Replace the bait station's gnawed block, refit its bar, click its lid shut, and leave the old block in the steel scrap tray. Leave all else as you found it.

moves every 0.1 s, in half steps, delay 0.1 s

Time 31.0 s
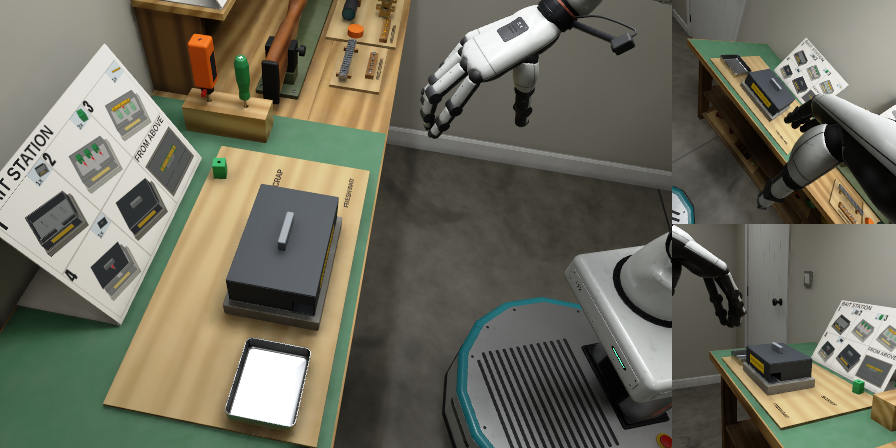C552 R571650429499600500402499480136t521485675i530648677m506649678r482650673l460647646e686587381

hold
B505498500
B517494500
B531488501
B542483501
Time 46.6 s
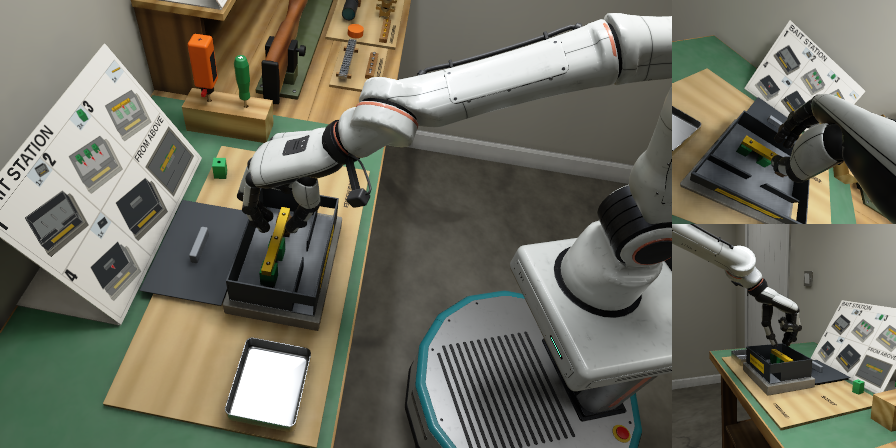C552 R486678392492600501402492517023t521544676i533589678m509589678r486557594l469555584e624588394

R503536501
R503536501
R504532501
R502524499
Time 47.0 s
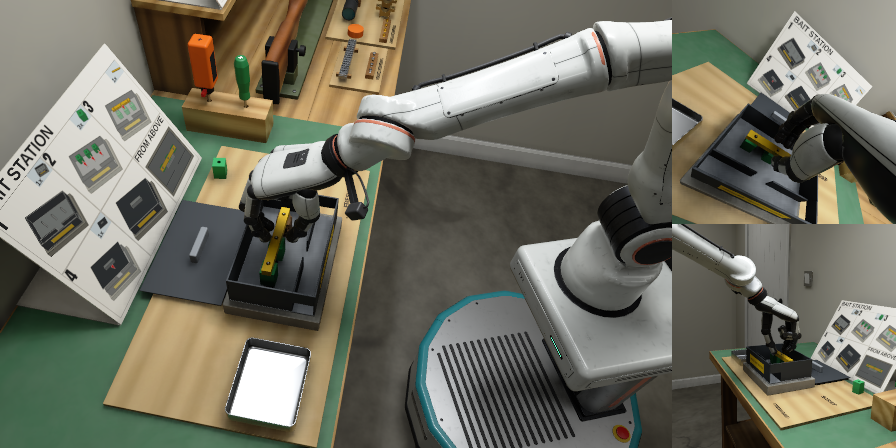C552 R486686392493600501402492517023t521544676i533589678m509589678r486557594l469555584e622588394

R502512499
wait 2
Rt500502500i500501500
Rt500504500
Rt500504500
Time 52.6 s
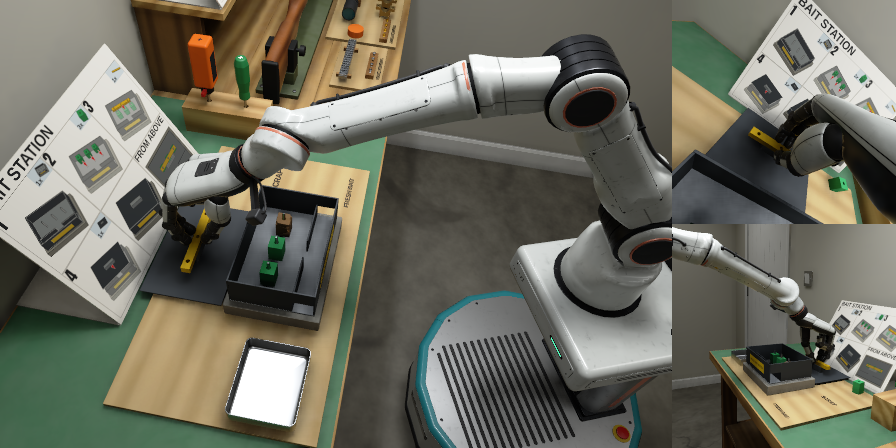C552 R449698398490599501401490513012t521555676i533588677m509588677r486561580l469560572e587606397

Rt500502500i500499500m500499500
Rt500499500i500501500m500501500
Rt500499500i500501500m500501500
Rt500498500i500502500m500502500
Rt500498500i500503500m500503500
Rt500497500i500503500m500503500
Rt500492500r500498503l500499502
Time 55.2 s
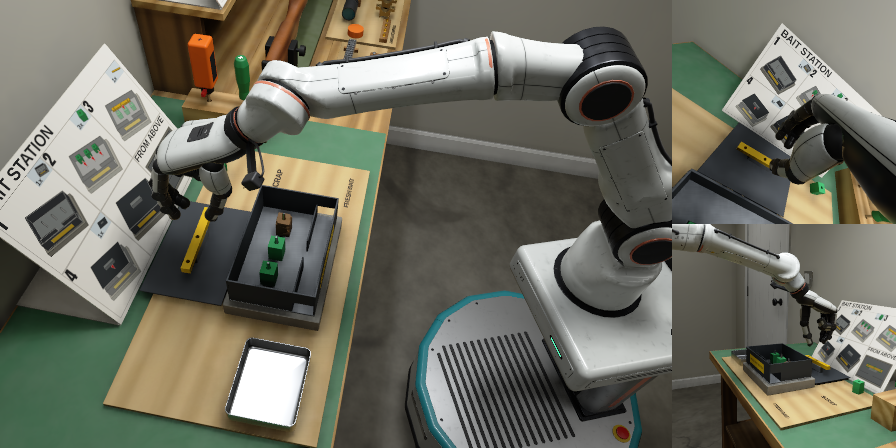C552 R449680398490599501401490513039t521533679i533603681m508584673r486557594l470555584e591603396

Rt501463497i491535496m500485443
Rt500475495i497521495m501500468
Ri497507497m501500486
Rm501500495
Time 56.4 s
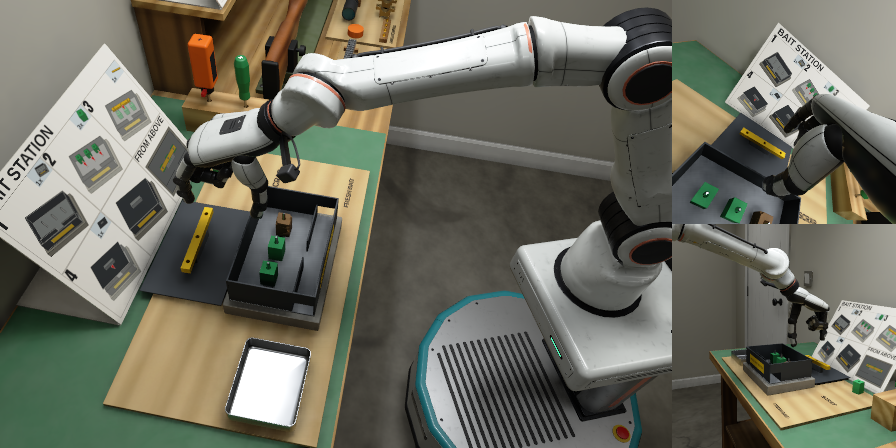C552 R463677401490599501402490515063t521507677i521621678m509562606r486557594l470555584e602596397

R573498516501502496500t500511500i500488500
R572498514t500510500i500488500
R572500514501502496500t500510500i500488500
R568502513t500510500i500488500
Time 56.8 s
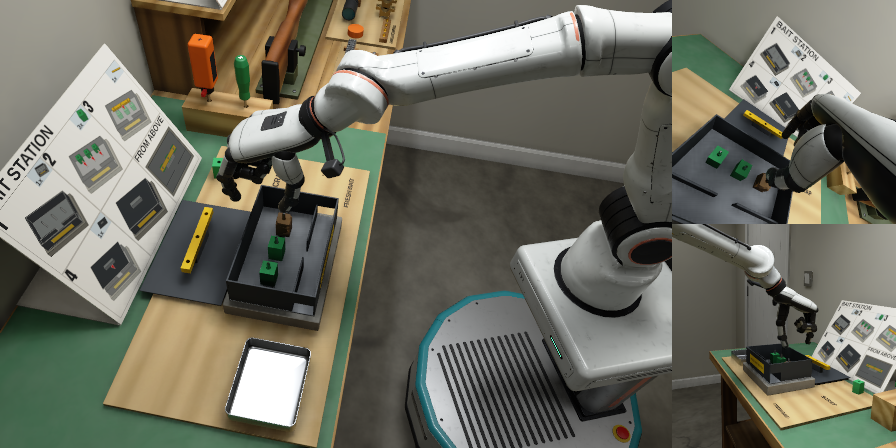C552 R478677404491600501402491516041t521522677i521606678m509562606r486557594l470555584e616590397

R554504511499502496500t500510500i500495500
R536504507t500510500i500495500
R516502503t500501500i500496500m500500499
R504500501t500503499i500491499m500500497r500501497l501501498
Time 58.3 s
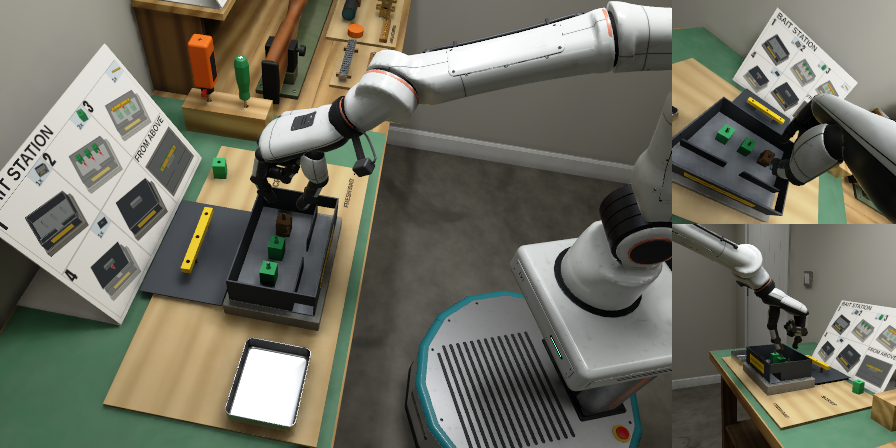C552 R488678406493600501402493517019t521538677i522595678m509562606r486557593l470555584e625588397

R503542501500498500500
R503546501
R503544501
R502532499500500500500
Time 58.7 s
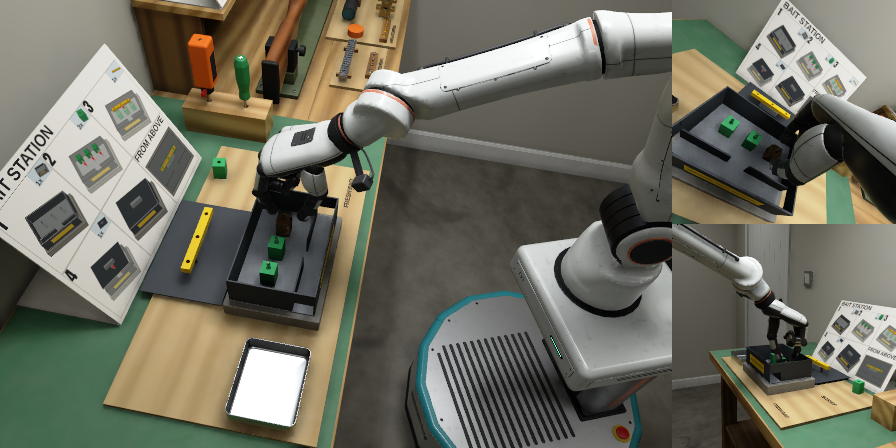C552 R489688406493600501402493516019t521538677i522595678m509562606r486557593l470555584e623588397

R502526499
R503522501
R503512501
Ri499500500
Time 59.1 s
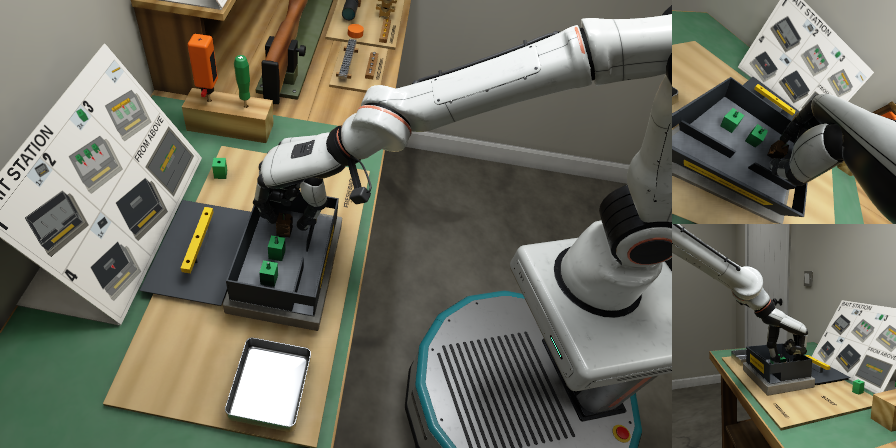C552 R489694406494600501402493516019t521538677i522595678m509562606r486557593l470555584e620589397

hold
Rt500503500i500501500
Rt500505500i500501500
Rt500505500
Rt500505500
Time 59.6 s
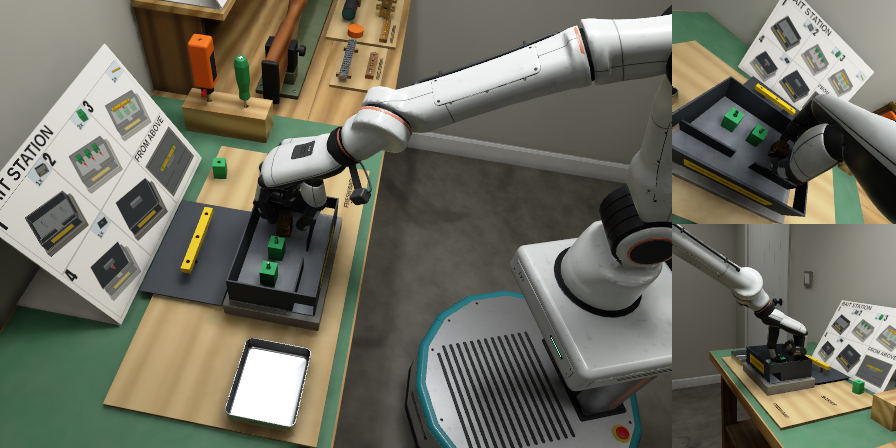C552 R489694406493600501402493516017t522541677i522596678m509562606r486557593l470555584e620589397

Rt500504500
Rt500504500
Rt500504500
Rt500504500
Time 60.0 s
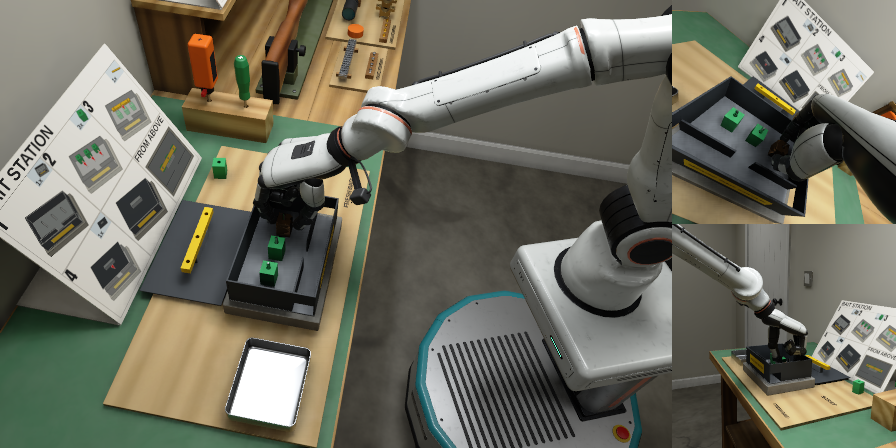C552 R489694406493600501402493516012t522546677i522596678m509562606r486557593l470555584e620589397

Rt500504500
Rt499504500
Rt499504500
Rt500503499i500496500m500500499
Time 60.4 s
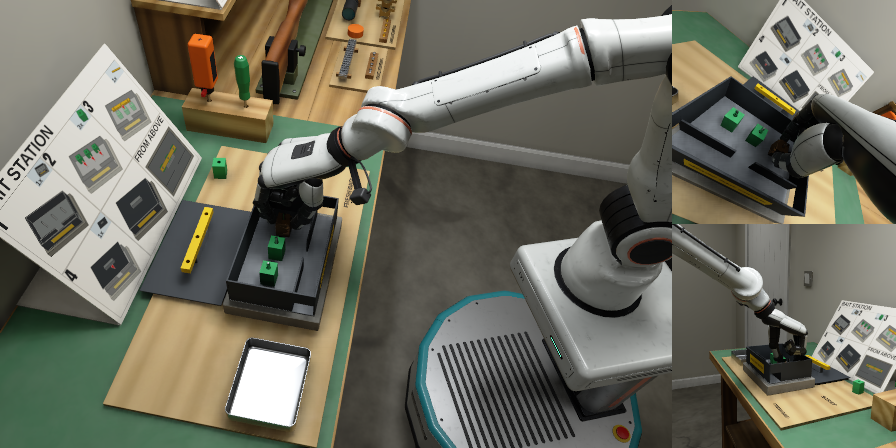C552 R489694406493600501402493516007t522551677i522596678m509562606r486557593l470555584e620589397

Rt501506497i501491498m500500496r500500496l500501497
Rt502510496i502487497m500499495l501500496
Rm500500495r500500496l501501496
Rt501511497m500500495r500500496l501501496
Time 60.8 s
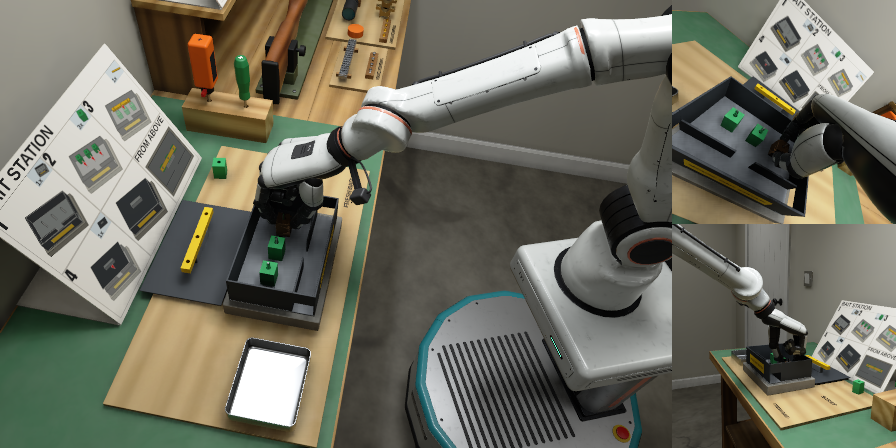C552 R489694406493600501402493516005t522551676i522594678m509562602r486557590l470556582e620589397

Rm500500496r499500496
Rm500500496r499501496l500501497
Rm500500496r500501496l500501497
R500496500m500500496r500501496l500501497
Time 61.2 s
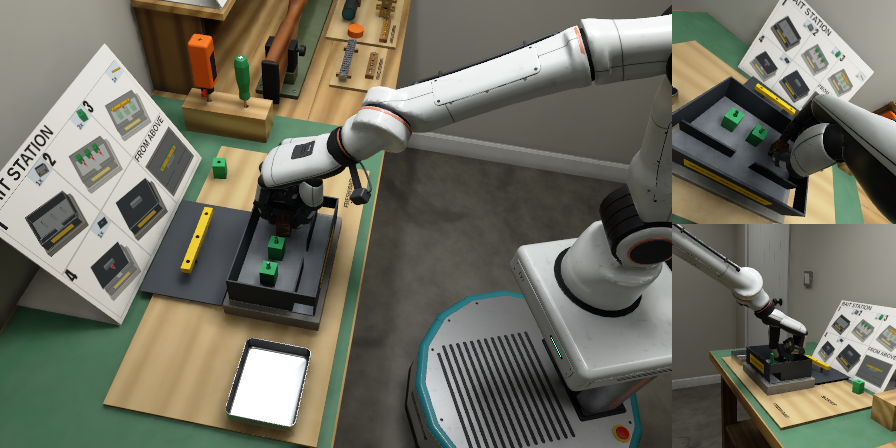C552 R489694406493600501402493516005t522552676i522594678m509562597r486557586l470557578e620589397

R500482500m500500496r500501496l500501497
R502466499
R503454501m500501497r499502498l500501498
R503450501
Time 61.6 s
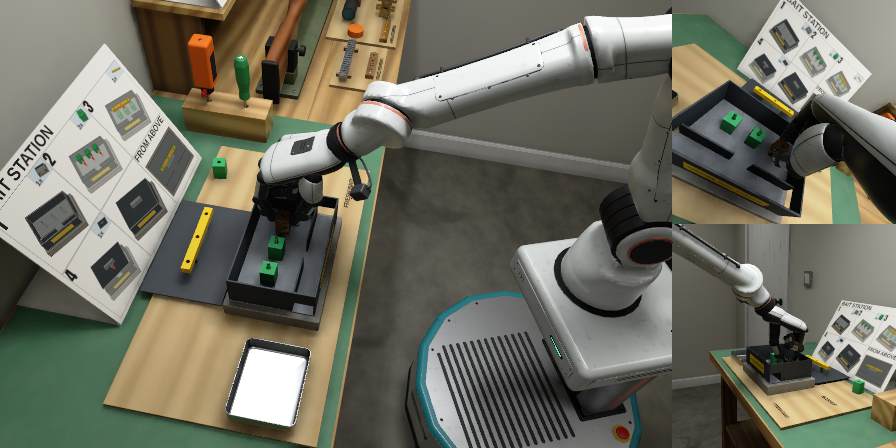C552 R488690406493600501402493516005t522552676i522594678m509562591r486559581l469559574e621588397

R502450499
R501452496m500501499r500502499
R501458477
R499466454
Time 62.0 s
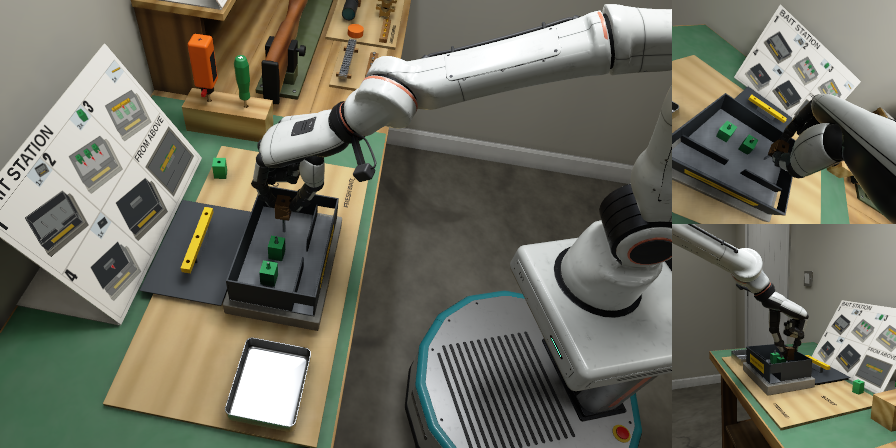C552 R489681406493600501402493516005t522552676i522594678m509563589r486560580l469559572e625588397

R500476424
R499482403
R500488392
R499494391500500500500
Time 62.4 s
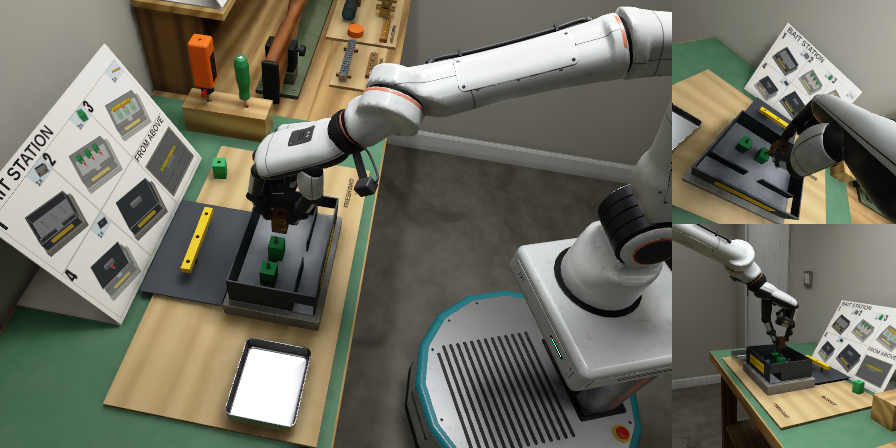C552 R488675393493600501402493516006t522552676i522594678m509564589r486561579l469559572e626587394

R499498391
R498498393
R500502394
R500506394498500501500t502511497i500490498
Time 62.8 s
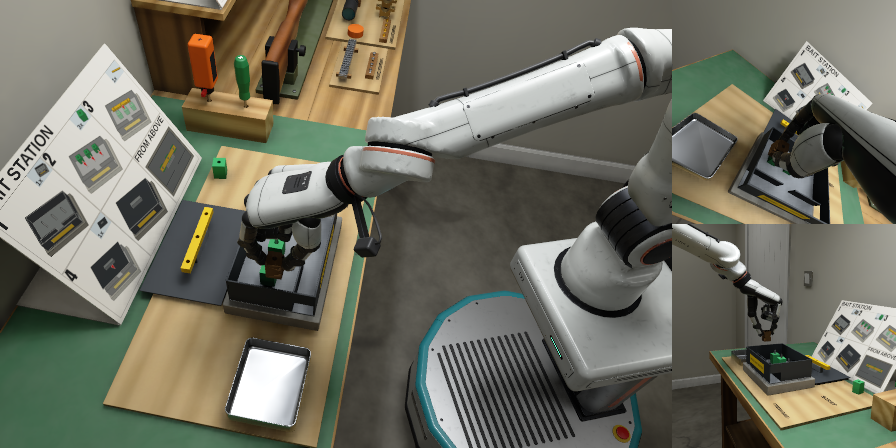C552 R488674366493600502402493517006t522552676i522594678m509564589r486561579l469559572e623588390

R500516394
R500528399
R500546411
R500560430
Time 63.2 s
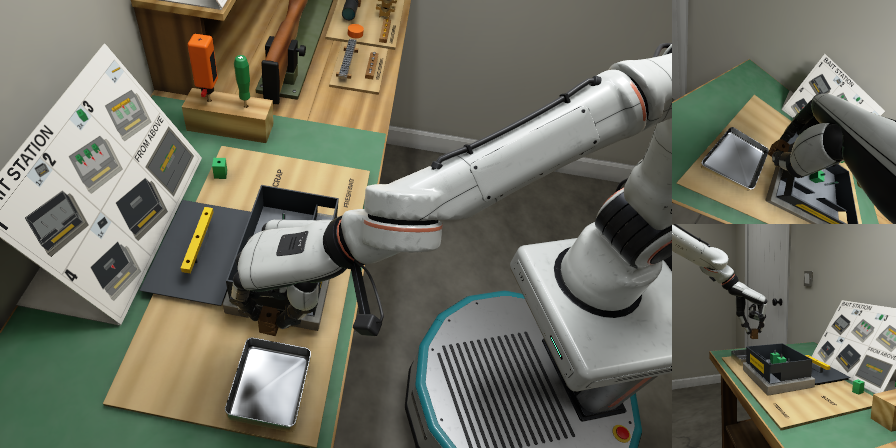C552 R488677343493600502402493517005t523552676i521595678m509564589r486561579l469559572e617591383

R501558460498500501500
R501546485
R502522499
Rt501509497i502488497
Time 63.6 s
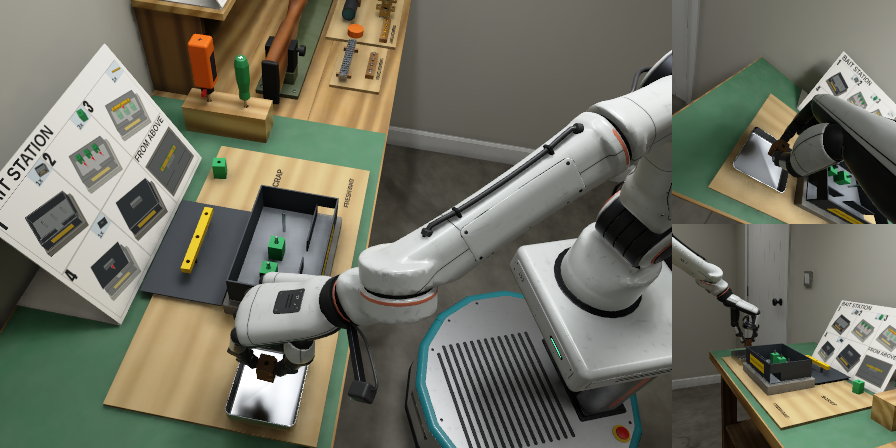C552 R487690332494600502402493517005t523552676i521595678m509564589r486561579l469559572e611594377

R501498504
hold
hold
hold
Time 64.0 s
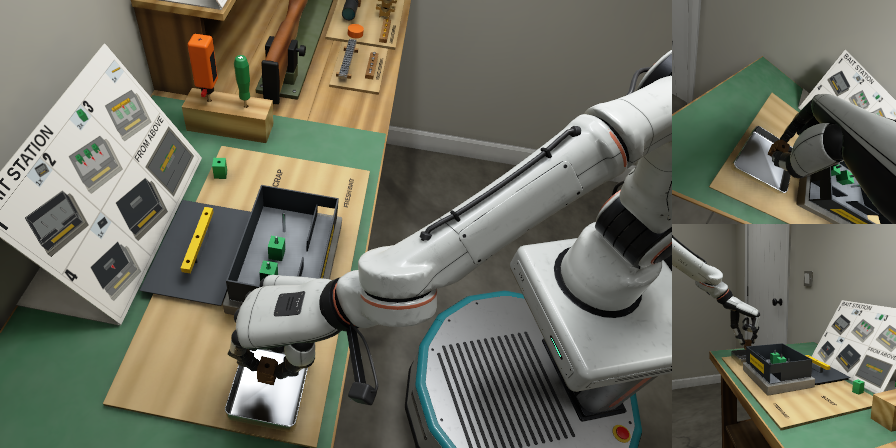C552 R487691332493600501402493517006t523552676i521594678m509564589r486561579l469559572e611594377

R501496504
hold
hold
Rt500510497
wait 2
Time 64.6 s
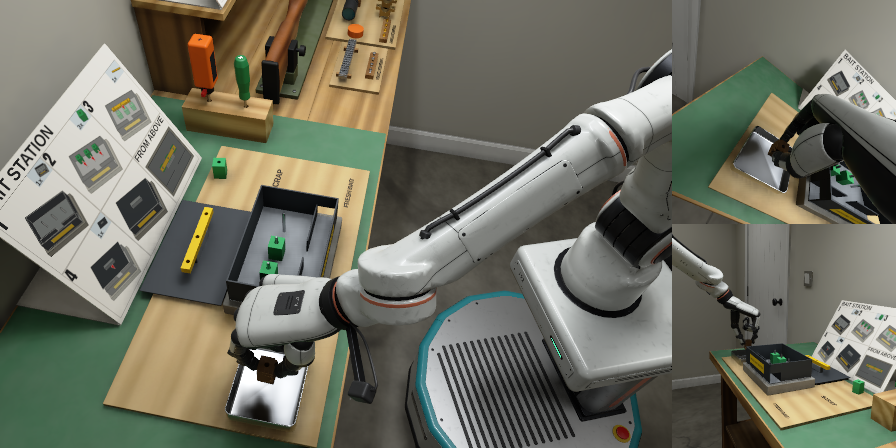C552 R487690332493600501402493517006t523552676i521594678m509564589r486561579l469559572e611594378

R503514503
R505532503
R505544503
R503542501
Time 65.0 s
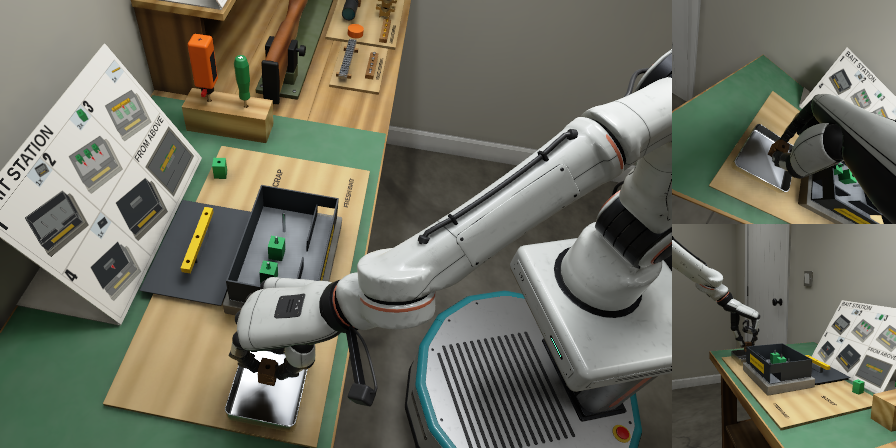C552 R488694333493600501402493517006t522552676i521594678m509564589r486561579l469559572e610594377

R503530501
R503520503t500508498i501492498
R503508501t500503499i500497499
R501502502t500499500i500501500
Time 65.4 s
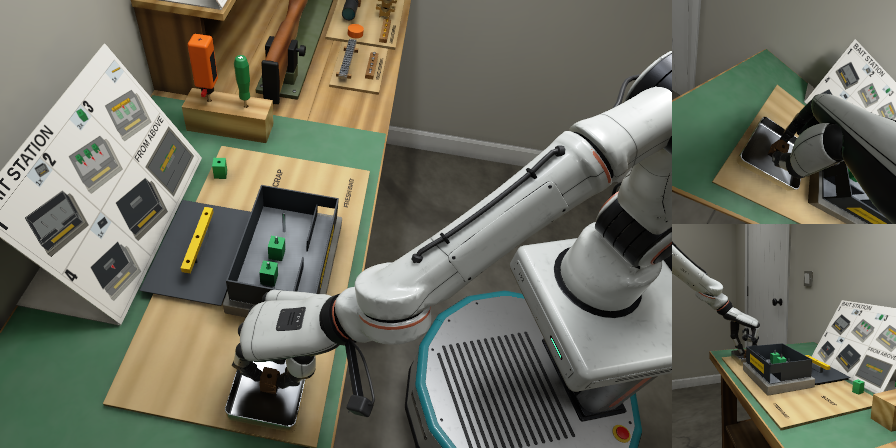C552 R488701332493600501402493517006t522551676i521594678m509564589r486561579l469559572e608595376

Rt500499500i500501500
Rt500498500i500502500
Rt500498500i500502500
Rt500492500i500506500m500499503r500499502l500499502
Rt500487500i500506500m500499508r500500505
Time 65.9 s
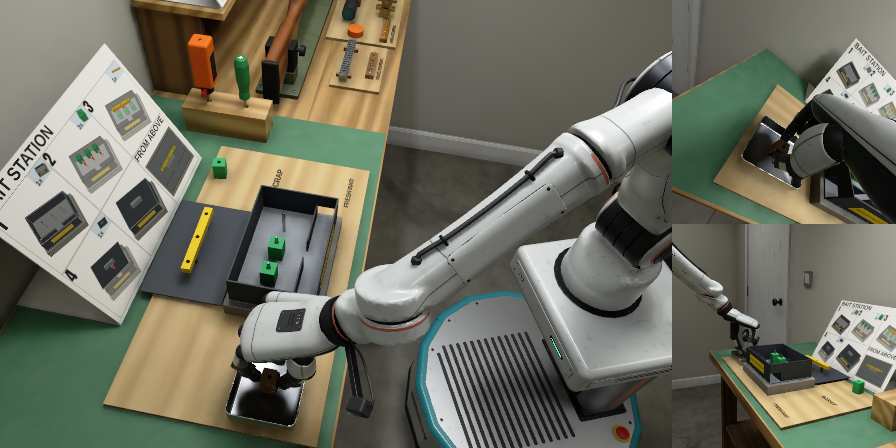C552 R488702332493600501402493517010t522549676i521597678m509564589r486561579l469559572e608596376

Ri500503500m500497510r500499506l501497507
Rt500493500i501499500m500499510r500499504l501499504
Ri501497500m500500508r500496506l501498507
Ri500497500m500500503r500497505l501499506
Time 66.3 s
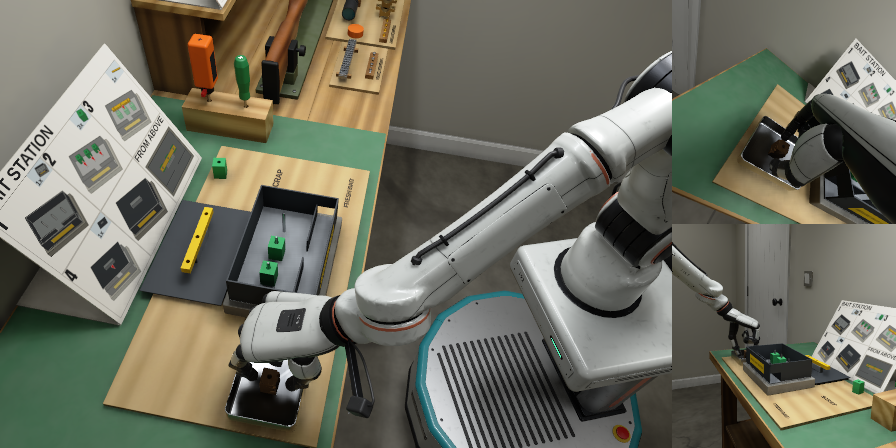C552 R488702332493600501402493517024t522536676i521601678m509561600r486560586l469557578e608596376

Rm500501503r500499506l501499505
Rr500500503
Rr500500503
R501494502
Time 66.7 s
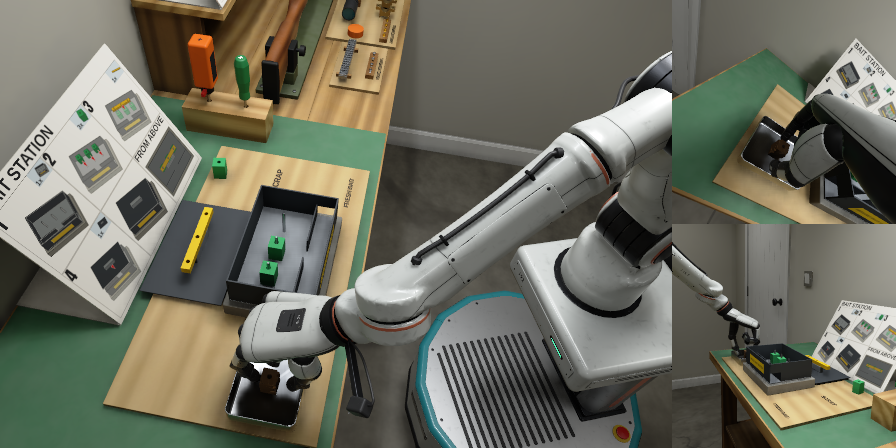C552 R488702332493600501402493517024t522535676i521599678m509562604r486557592l470555584e608596376

R501480502
R501460504
R501438508
R499426515
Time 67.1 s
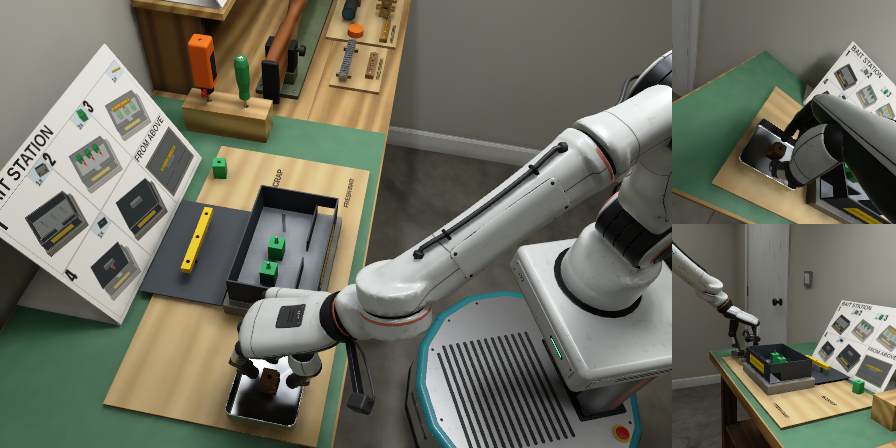C552 R488698333493600501402493517024t522535676i521599678m509562605r486557594l470555584e609595377

R489422537500498500500
R481426563500496500500
R476446586499496498500
R474462597500496500500t500502500i500499500
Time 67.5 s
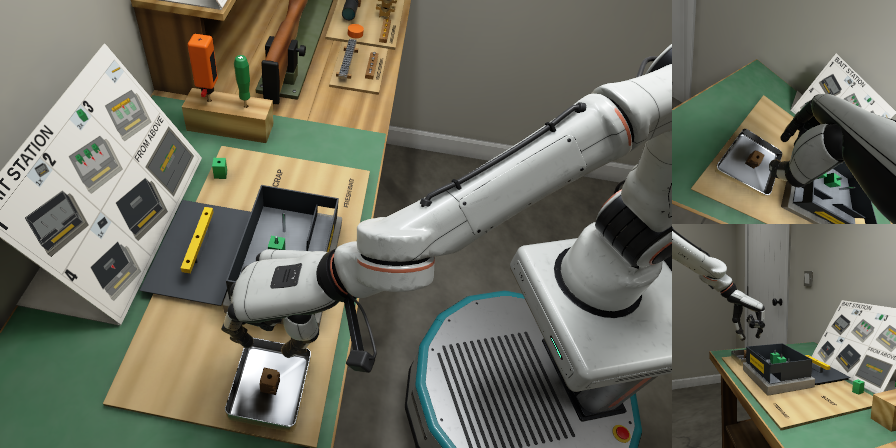C552 R485682340493600501402493516024t522535676i521599678m509562605r486557594l470555584e614592381

R471480603500496500500t500503500i500496500
R471488603500494500500
R471494603500494500500t500503500r500500499
R471496603501496502500t499500500i500499500r499500500
